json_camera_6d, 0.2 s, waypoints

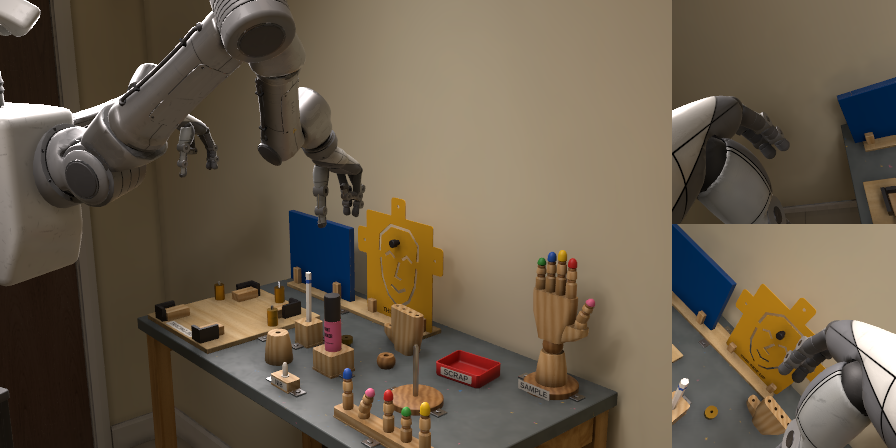R -1 -19 1633, 1 97 25, 60 -21 77, 83, tips 10 2 135, 26 100 136, 6 102 135, -11 44 71. L -326 -135 2010, 10 97 21, -50 23 -83, 83, tips 10 -2 135, 26 -100 136, 6 -102 135, -11 -43 71. Base. Camera 1521, -2 -97 -25
{"right": {"position": [-0.001, -0.019, 1.633], "rotation": [-0.797, -0.145, 0.587, 0.604, -0.209, 0.769], "gripper": 0.083, "thumb": [0.010, 0.002, 0.135], "index": [0.026, 0.100, 0.136], "middle": [0.006, 0.102, 0.135], "ring": [-0.011, 0.044, 0.071]}, "left": {"position": [-0.326, -0.135, 2.010], "rotation": [0.860, 0.019, -0.510, -0.500, 0.230, -0.835], "gripper": 0.083, "thumb": [0.010, -0.002, 0.135], "index": [0.026, -0.100, 0.136], "middle": [0.006, -0.102, 0.135], "ring": [-0.011, -0.043, 0.071]}, "base": [0.000, 0.000, 0.000]}

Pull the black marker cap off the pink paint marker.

{"right": {"position": [-0.003, 0.024, 1.624], "rotation": [-0.692, -0.173, 0.701, 0.722, -0.190, 0.666], "gripper": 0.074, "thumb": [0.010, 0.004, 0.134], "index": [0.026, 0.091, 0.136], "middle": [0.006, 0.091, 0.135], "ring": [-0.011, 0.044, 0.071]}, "left": {"position": [-0.298, -0.113, 1.971], "rotation": [0.839, -0.092, -0.537, -0.508, 0.227, -0.831], "gripper": 0.074, "thumb": [0.010, -0.004, 0.134], "index": [0.026, -0.091, 0.136], "middle": [0.006, -0.091, 0.135], "ring": [-0.011, -0.043, 0.071]}, "base": [0.000, 0.000, 0.000]}
